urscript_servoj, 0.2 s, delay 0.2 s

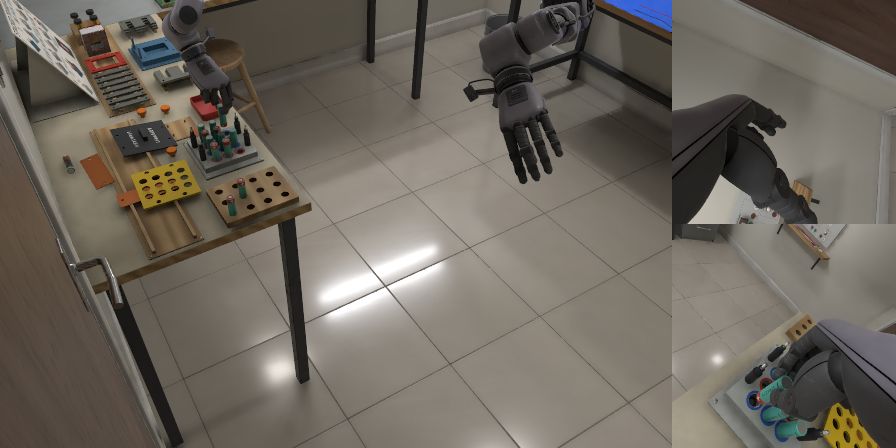R joints -38 51 91 100 -46 -97, 169 -453 905, 0 0 -100, 43 90 0, 10, tips 15 34 124, 21 59 125, 5 60 125, -12 42 56, -28 39 51. L joints -10 20 122 159 57 -169, 480 332 1126, 34 53 -78, -92 2 -39, 96, tips 15 12 123, 26 -105 124, 5 -106 125, -16 -106 122, -40 -102 103. Torso joints 706. Base. Camera 1366 306 1778, -68 -25 -69, -33 94 -2
servoj([-0.6606, 0.8969, 1.5838, 1.7399, -0.8058, -1.6921]) # right
rq_move(228) # right
set_thumb([0.015, 0.034, 0.124]) # right
set_index([0.021, 0.059, 0.125]) # right
set_middle([0.005, 0.060, 0.125]) # right
set_ring([-0.012, 0.042, 0.056]) # right
set_little([-0.028, 0.039, 0.051]) # right
servoj([-0.1732, 0.3455, 2.1313, 2.7698, 0.9872, -2.9559]) # left
rq_move(0) # left
set_thumb([0.015, 0.012, 0.123]) # left
set_index([0.026, -0.105, 0.124]) # left
set_middle([0.005, -0.106, 0.125]) # left
set_ring([-0.016, -0.106, 0.122]) # left
set_little([-0.040, -0.102, 0.103]) # left
set_torso([0.706])
set_base([0.000, 0.000, 0.0000])

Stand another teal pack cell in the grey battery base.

servoj([-0.5761, 0.8146, 1.4619, 1.7268, -0.8760, -1.7839]) # right
rq_move(255) # right
set_thumb([0.016, 0.049, 0.119]) # right
set_index([0.021, 0.051, 0.122]) # right
set_middle([0.005, 0.053, 0.122]) # right
set_little([-0.027, 0.039, 0.052]) # right
servoj([-0.1734, 0.3446, 2.1314, 2.7695, 0.9871, -2.9563]) # left
set_base([0.000, 0.000, -0.0001])
